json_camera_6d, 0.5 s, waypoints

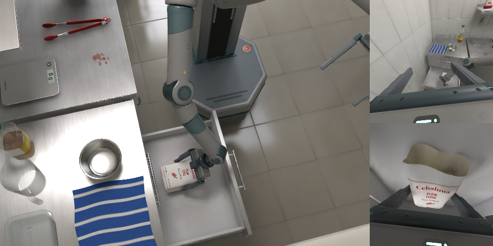R -18 241 1840, -60 42 68, 25 91 -34, 128. L 450 -113 1146, -74 62 26, -57 -78 24, 128. Camera 2319, 2 -36 -93
{"right": {"position": [-0.018, 0.241, 1.840], "rotation": [0.759, 0.040, 0.650, 0.246, 0.906, -0.343], "gripper": 0.128}, "left": {"position": [0.450, -0.113, 1.146], "rotation": [-0.354, -0.028, -0.935, -0.574, -0.783, 0.241], "gripper": 0.128}}

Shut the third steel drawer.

{"right": {"position": [0.010, 0.206, 1.770], "rotation": [0.759, 0.040, 0.649, 0.243, 0.909, -0.340], "gripper": 0.128}, "left": {"position": [0.450, -0.113, 1.146], "rotation": [-0.355, -0.028, -0.934, -0.574, -0.782, 0.241], "gripper": 0.128}}
